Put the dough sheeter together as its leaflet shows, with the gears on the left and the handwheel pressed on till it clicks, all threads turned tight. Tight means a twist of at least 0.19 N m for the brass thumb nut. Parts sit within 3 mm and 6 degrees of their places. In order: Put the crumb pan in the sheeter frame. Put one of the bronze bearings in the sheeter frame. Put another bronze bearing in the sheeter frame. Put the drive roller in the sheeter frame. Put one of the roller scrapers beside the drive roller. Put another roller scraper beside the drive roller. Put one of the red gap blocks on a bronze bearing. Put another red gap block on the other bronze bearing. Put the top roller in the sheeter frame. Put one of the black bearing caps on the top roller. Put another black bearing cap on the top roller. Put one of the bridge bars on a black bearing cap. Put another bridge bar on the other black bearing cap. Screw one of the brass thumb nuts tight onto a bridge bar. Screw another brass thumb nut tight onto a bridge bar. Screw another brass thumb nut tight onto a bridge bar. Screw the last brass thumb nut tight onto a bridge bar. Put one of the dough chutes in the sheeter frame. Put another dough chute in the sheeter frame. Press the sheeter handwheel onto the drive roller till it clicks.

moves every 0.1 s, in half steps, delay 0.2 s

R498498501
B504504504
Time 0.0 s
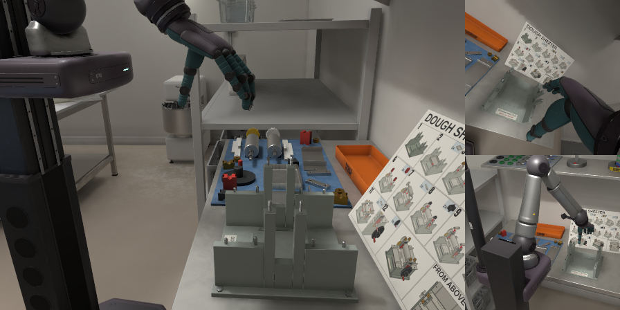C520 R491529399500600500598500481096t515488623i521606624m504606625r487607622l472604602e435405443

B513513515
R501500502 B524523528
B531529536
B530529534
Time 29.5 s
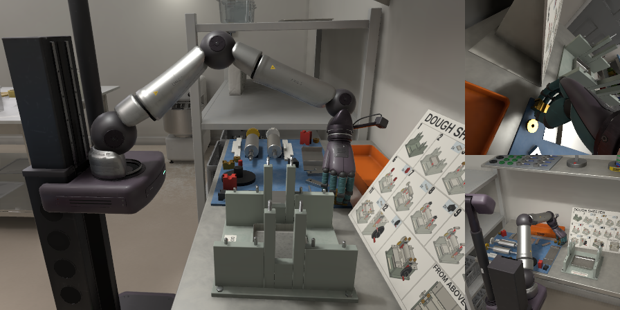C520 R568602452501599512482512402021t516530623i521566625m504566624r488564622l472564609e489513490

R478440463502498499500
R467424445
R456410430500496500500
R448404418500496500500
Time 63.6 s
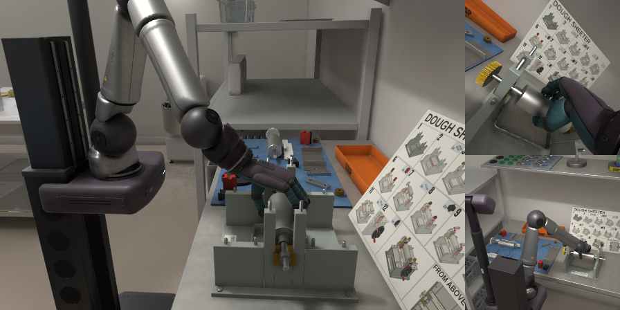C520 R522588403518598497598482492043t514517624i521575625m504576626r488576622l472574609e449481455

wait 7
R498500501t500520496i500490499m500494499r500498500l499499500
Rt500502500i500499500m500499500r500499500l500499500
R498502501t500498500i500502500m500502500r500502500l500502500
Rt500497500i500504500m500504500r500504500l500504500
Rt500491499i500509499m500509499r500510500l499512500
Ri500509500r500508500l501509500
Rt500495500i500504500m500504500r500503500l501506500
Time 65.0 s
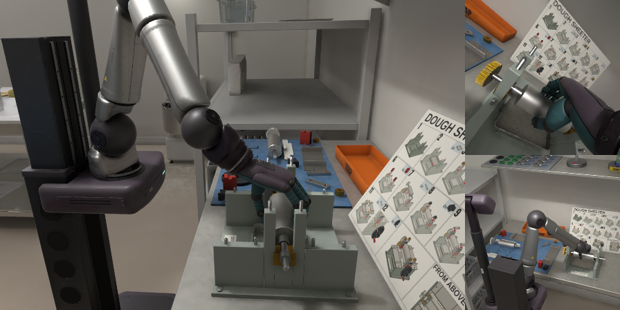C520 R522588403518598497598482492050t515514625i521579626m504579626r488580622l472577610e449481455

Rt501500500l500503500
hold
R498498501t500502500
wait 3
R498498501
R497498503
hold
hold
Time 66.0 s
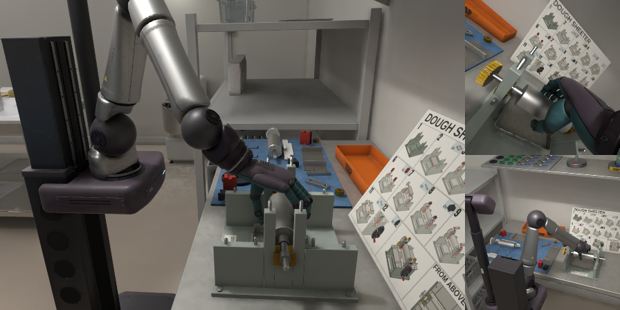C520 R522588403518598497598482492060t515509624i521585626m504585626r488585622l472587610e449481455

hold
hold
R499478504500498500500t500495500i500505500m500505500r500506499l501504499
R500456513500496500500
R502430527500492500500r500504500l500504499
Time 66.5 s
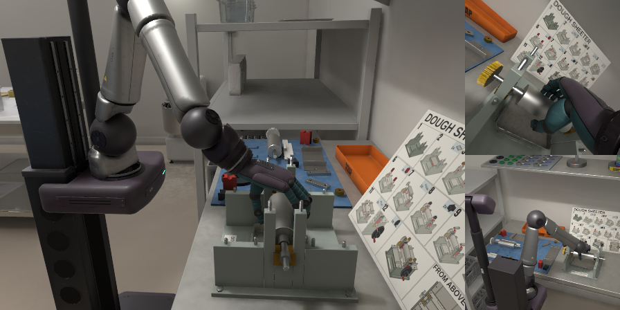C520 R522588403518598497598482492060t515509624i521585626m504585626r488585622l472587610e449481455

R503414539501490502500t500498500
R506398555501484502500
R510390566501482502500
R509392577501478502500
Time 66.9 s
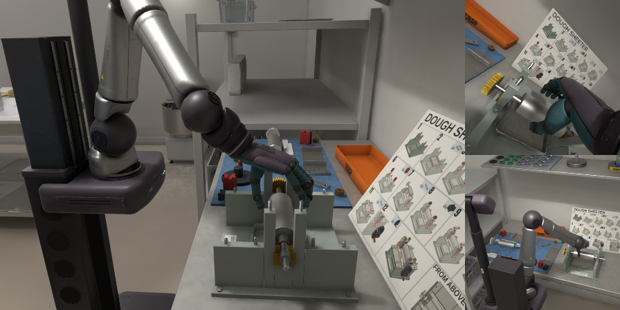C520 R522577408517598498598483497070t515504624i521589626m504590626r488590622l473592608e439478461

R511404583499478504500
R512434595499474504500
R516466606499470504500
R517500618501466504500
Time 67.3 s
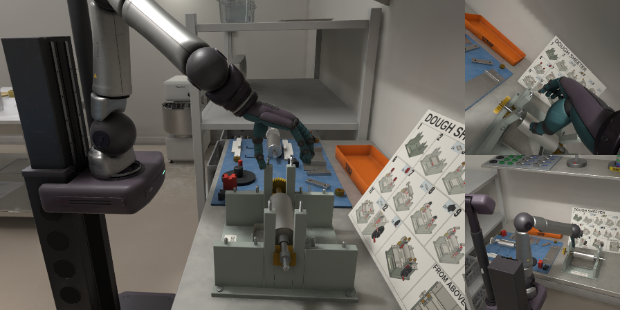C520 R524562419516599500598484507071t515504624i521589626m504590626r488590622l472592608e430476466

R520520626501464504500
R519530630501464504500
R520534632499464504500
R520534634499464504500
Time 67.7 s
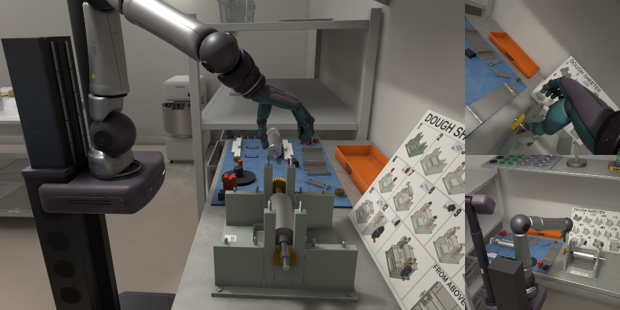C520 R528559440513599502595487528071t515504624i521589626m504590626r488590622l472592608e426475467

R520536634499464504500
R520534634499464504500
R520534632499462502500
R518534633499462502500
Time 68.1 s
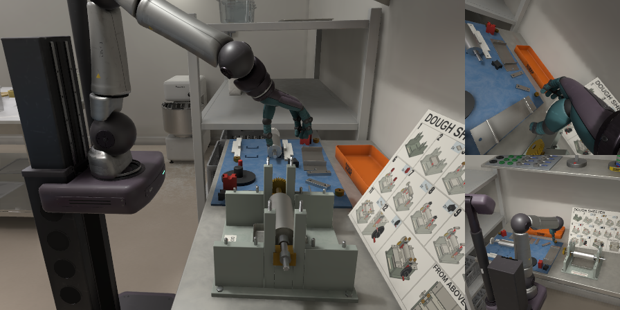C520 R531565463510599504588490547071t515504624i521589626m504590626r488590622l472592608e430476468

R518534633499462502500
R520534632499464502500
R520534632499464502500
R520534634499464502500e568520530
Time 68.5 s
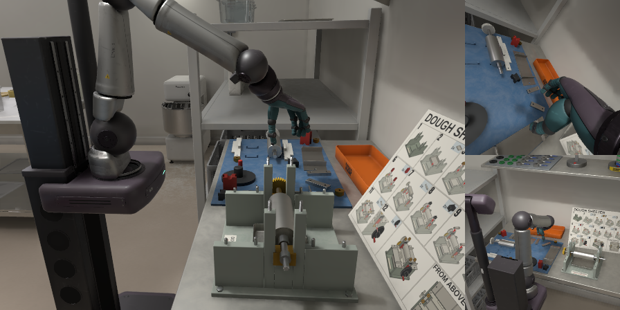C520 R534571482507600504577492563071t515504624i521589626m504590626r488590622l472592608e436477469

R518534635497464503500
R518534635497464503500
R518534633497464503500
R520534632499464502500
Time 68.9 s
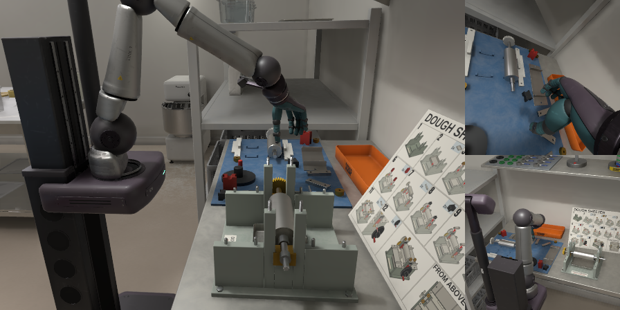C520 R538577508504600504560495579071t515504624i521589626m504590626r488590622l472592608e450481475

R520534632498462501500
R519532630498464501500
R518532626498464501500
R514530615498468501500e560552559
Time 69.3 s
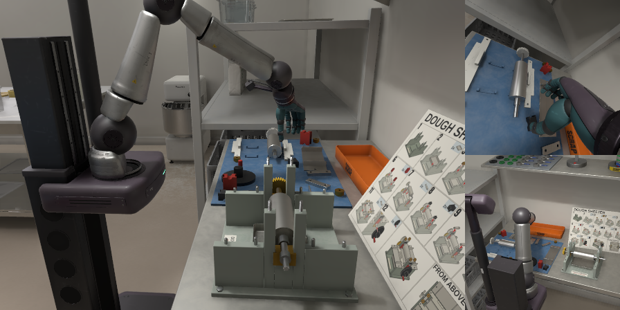C520 R542583530501600502542498591071t515504624i521589626m504590626r488590622l472592608e462487482

R513530603498472501500
R510534581498478501500
R508540560498484501500
R505540536500490500500
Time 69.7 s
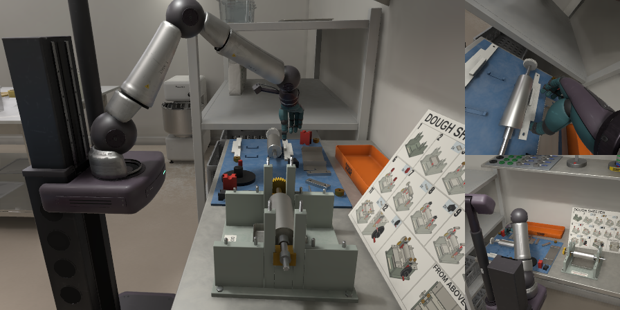C520 R545589549500600500525500597071t515504624i521589626m504590626r488590622l472592608e472496491

R500534521
R499522509
hold
R499504498500498500500
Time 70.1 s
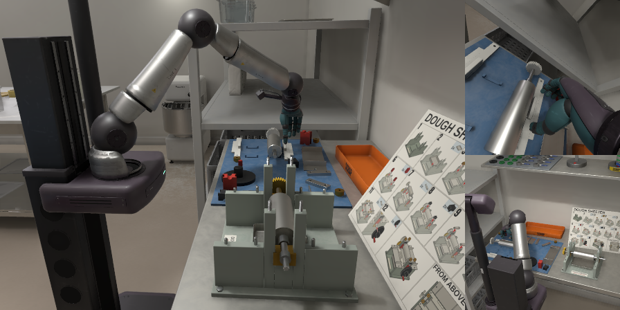C520 R546595556500600500519500598071t515504624i521589626m504590626r488590622l472592608e476500494

hold
R499498498
hold
hold
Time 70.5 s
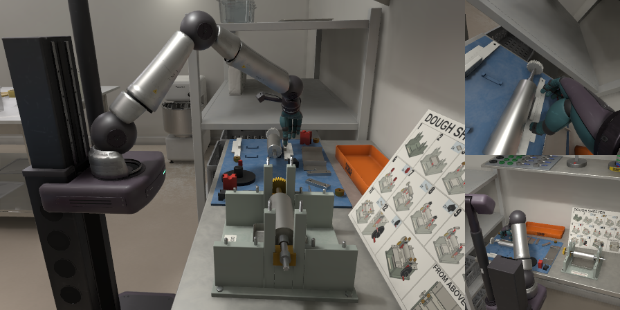C520 R546597556499600500518500598071t515504624i521589626m504590626r488590622l472592608e476501494

hold
hold
hold
R497498497
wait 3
R499506498
R499514498499500498500
R499524496
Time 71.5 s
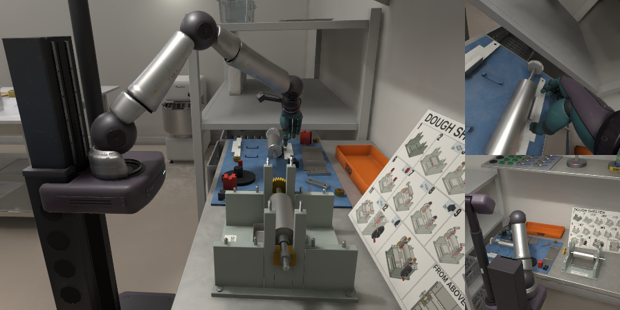C520 R546597556499600500518500598071t515504624i521589626m504590626r488590622l472592608e476501494

R497526497
R497524497
R498518499
R498510499
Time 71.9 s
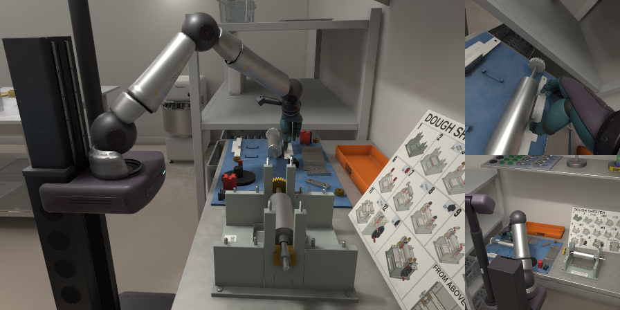C520 R546600556500600500518500598071t515504624i521589626m504590626r488590622l472592608e478502494

R498504499
hold
hold
Rt500513500i500489500m500488500r500489500l500488501
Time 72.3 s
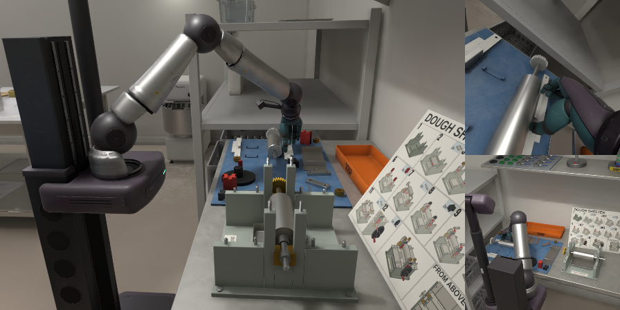C520 R546602556500600500518500598071t515504624i521589626m504590625r488590622l472592608e478503494

hold
Rt500511500i500490500m500489500r500489500l500493500
Rt501504500i499501500m500504500r500499500l500501500
Rt501510500i499497500m500506500
Rt501516498i499494499m500504499
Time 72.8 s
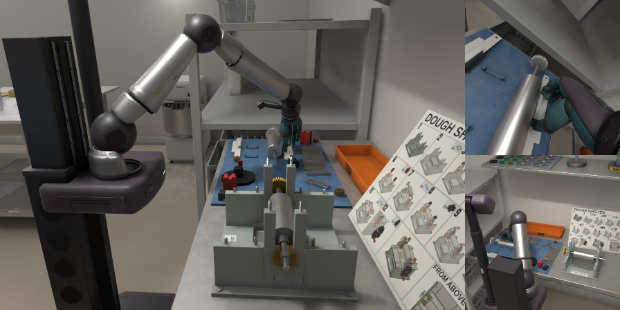C520 R546602556500600500518500598055t515511625i522582626m504578625r488578622l473581609e478503494

Rt501514498i500492499m500498499
R499498498t501515498i500487499m500493500r500497500l500496500
R497490497i500485499m500494500r500496500l500495500
R496476493t501514498i499484499m500495500r500496500
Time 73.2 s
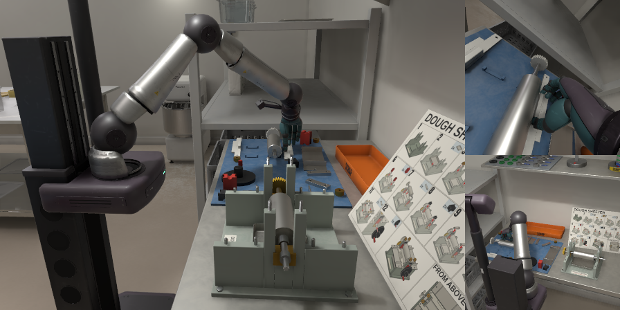C520 R546602556500600500518500598053t515515624i521585625m504582624r488580622l473583610e478503494

R494454487t501515498r500497500l500497500
R494430481
R489416466
R485410444
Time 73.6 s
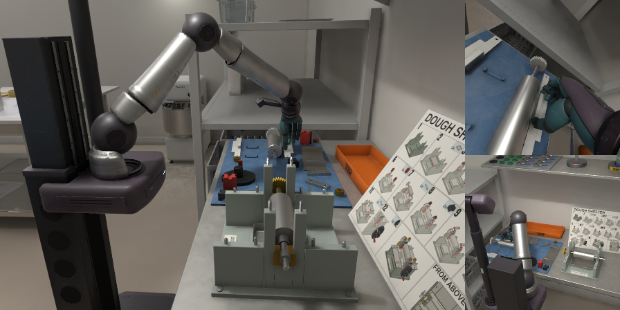C520 R546599555500600500518500598050t514515624i521584625m504576625r488576622l473578609e477501493

R477420417e450450459
R472434394e447450451
R467446378e446452446
R465452371e445456444
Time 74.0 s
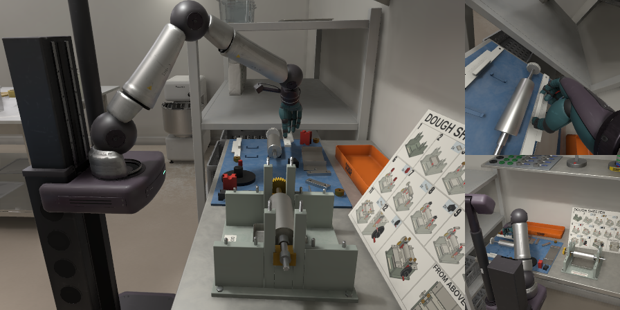C520 R543584545501600500518500598050t514515624i521584626m504576625r488575622l473577610e468491486

R463454367e444462446
R463456367e446466452
R463456367e447470456
R463456367e448474461
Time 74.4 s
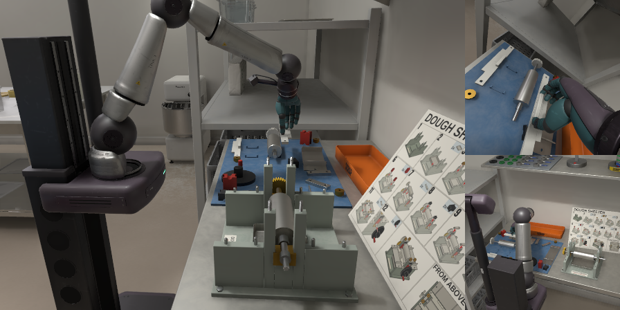C520 R538576524501600500518500598050t514515624i521584626m504576625r488575622l473577610e458484476

R463456367
R463454367
R463454367
R463454367
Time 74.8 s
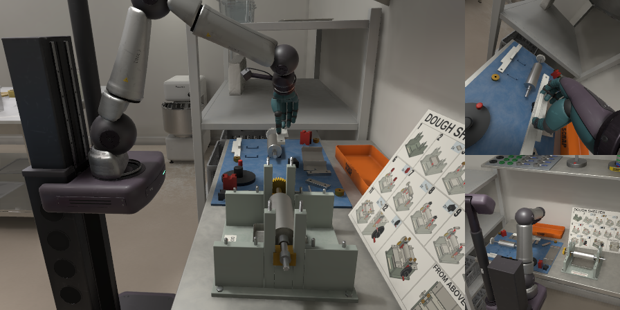C520 R532569502501600500518500598050t514515624i521584626m504576625r488575622l473577610e449480470

R463456367
R463456367501498502500
R464456369
R464456369
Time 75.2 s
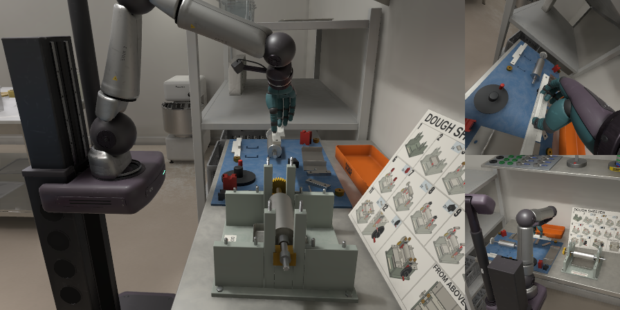C520 R526563483501600500518500598050t514515624i521584626m504576625r488575622l473577610e444478467

R463462367t503516498
R463472365
R462484363
R462494363
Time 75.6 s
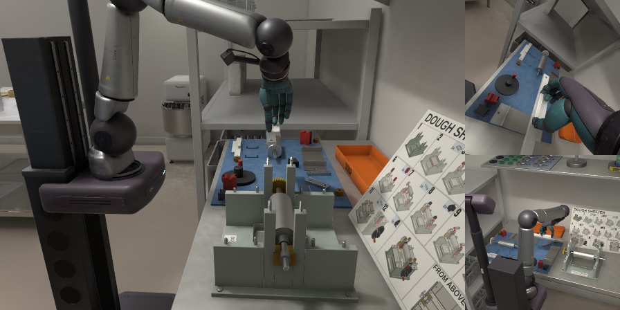C520 R520555458500600500517500598050t514515624i521584626m504576625r488575622l473577610e442478463

R462498361
R462498361e535516464
R462498361
R462500363
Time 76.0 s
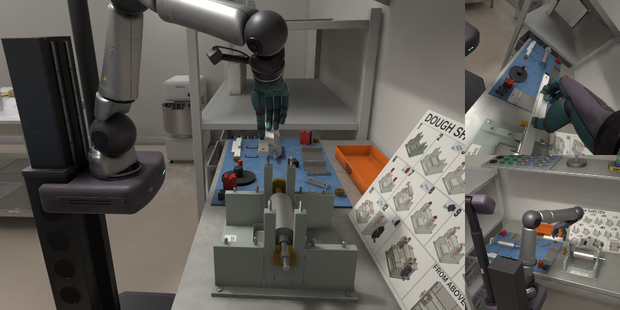C520 R515554438500600500517500598050t515515624i521584626m504576625r488575622l473577610e444479459

R464512375
R467532393
R475554418
R482574443
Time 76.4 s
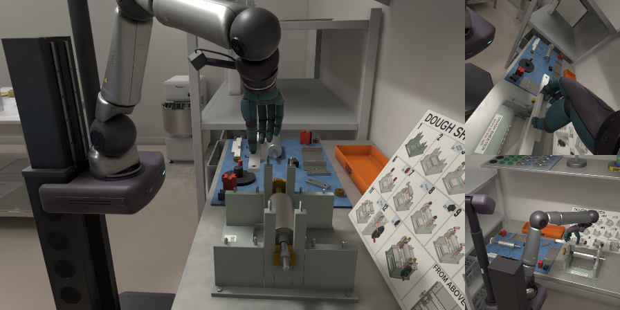C520 R508555413500600501517499598050t515515624i521584626m504576625r488575622l473577610e452484448

R488578462
R490574474
R492560481
R494546487
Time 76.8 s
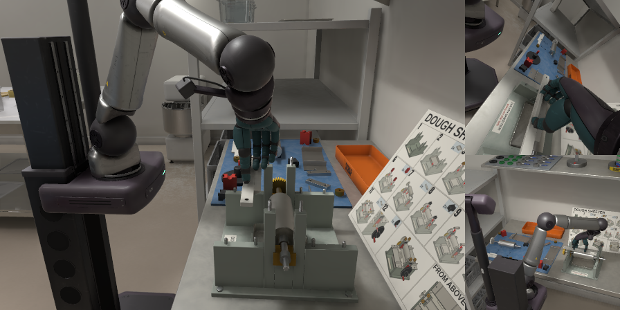C520 R505565404500600501517499598050t515515624i521584626m504576625r488575622l473577610e456487443

R496530493
R497516497
hold
hold
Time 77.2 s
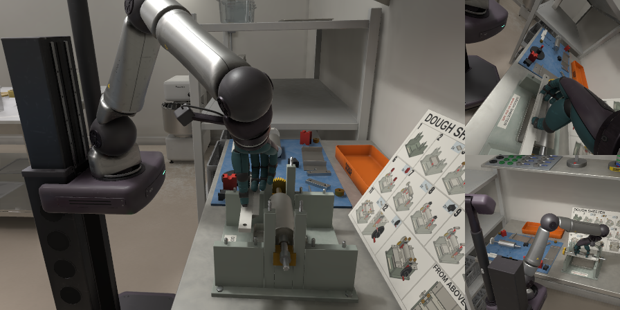C520 R505574401500600500517500598050t515515624i521584626m504576625r488575622l473577610e458489440

R498500501
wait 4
R499500502t501516498
hold
hold
hold
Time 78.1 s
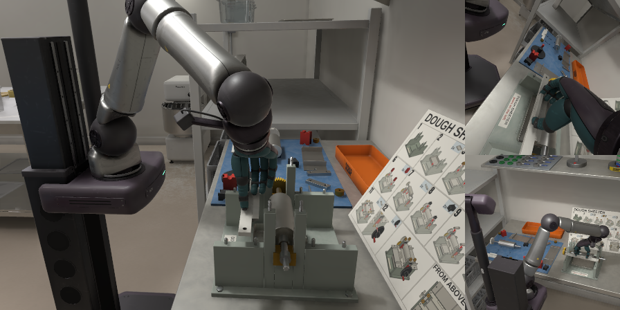C520 R505575401500600500517500598050t514515624i521584626m504576625r488575622l473577610e459490440

hold
R502500501499498498500
R506500500
R510502499499498496500
R512502498
R512502498e513506500
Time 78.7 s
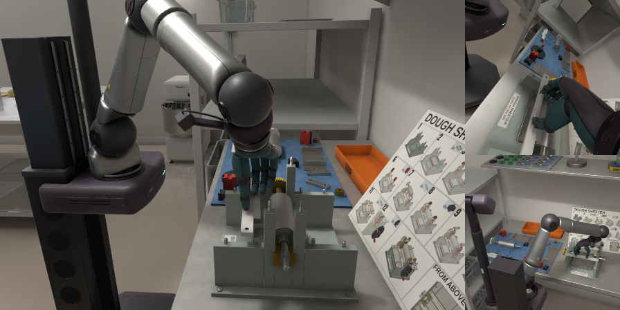C520 R505575401501600500517500599050t514515624i521584626m504576625r488575622l473577610e459490439

R512502498499500498500
R511502501499500496500
R506506500
R502510501
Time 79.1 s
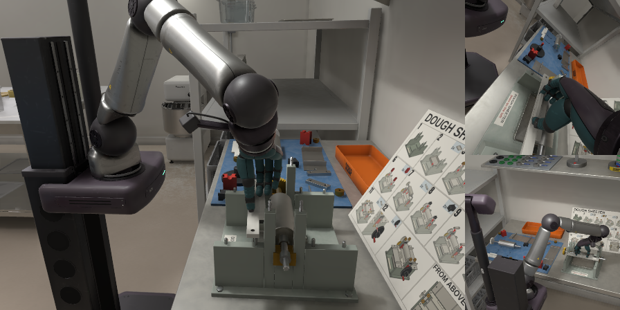C520 R508576400502600500516500599050t514515624i521584626m504576625r488575622l473577610e461491439

R500512500
R498512501
R498512501
R498512501
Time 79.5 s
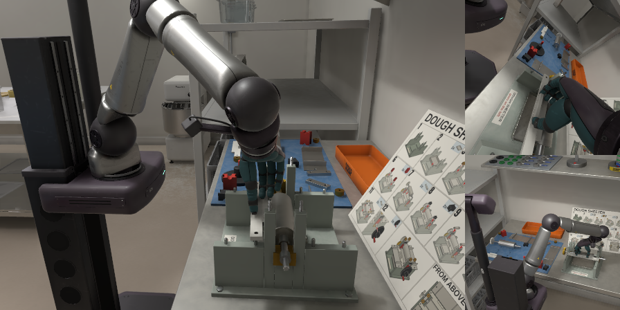C520 R509578400503600499516500599050t514515624i521584626m504576625r488575622l473577610e461491439

R499512502
R499510502
hold
R498502501
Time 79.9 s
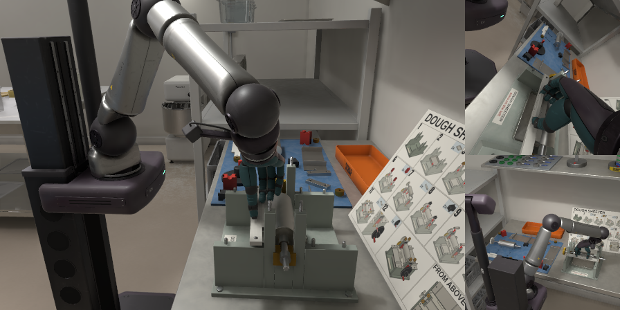C520 R509580400503600499516500599050t514515624i521584626m504576625r488575622l473577610e462492439

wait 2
Rt501509499i500490500
Rt500502500i500498500
Rt500498500i500502500m500502500r500502500l500502500
Rt500496500i500504500m500504500r500504500l500504500
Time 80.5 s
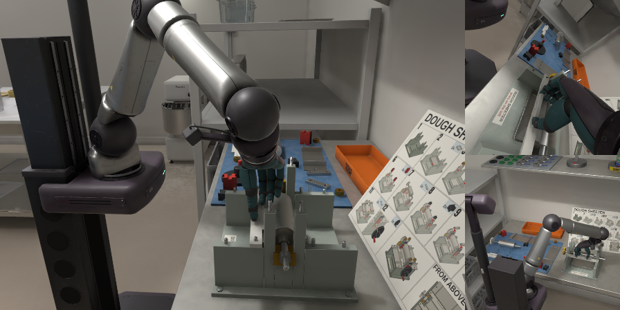C520 R509581400503600499516500599050t514515624i521585626m504576625r488575622l473577610e462492438

Rt500491500i500508500m500511500r500512500l500509500
Rt501491500i500510500m500511501r500513500l500509500
Rt501494500l500507500
Rt501498500i500499500m500503500
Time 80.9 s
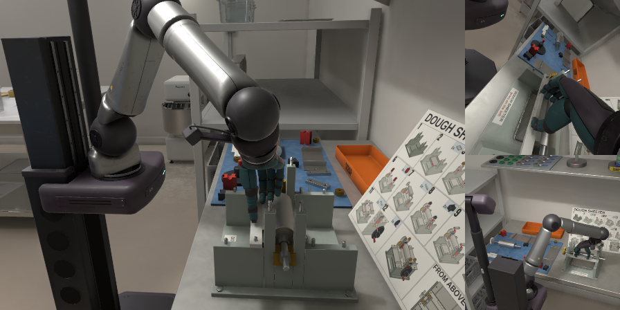C520 R509581400503600499516500599068t514506625i521593626m504586625r488586622l473586610e462492438

R498498501i500493500m500502500l500503499
hold
hold
hold
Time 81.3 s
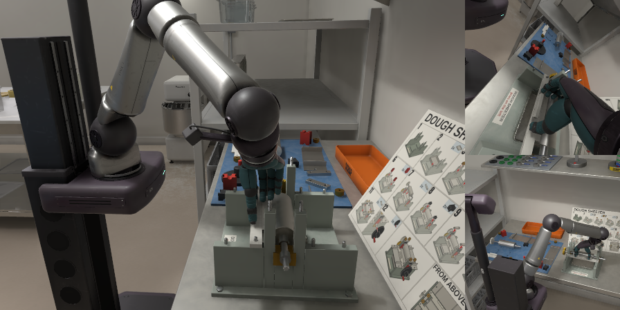C520 R509581400503600499516500599070t515504625i521590626m504589625r488590622l473590609e462492438

R500476506t500509500i500492500m500490500r500491500l500489501
R502452512498502501500t500511500i500489500m500488500r500489500l500486501
R504422526494506502500t500510500i500490500m500488500r500489500l500488500
R506404540492510502500t500510500i500489500m500488500r500488500l500491499
R511398557489514504500t500510500i500488500m500488500r500487500l500491500
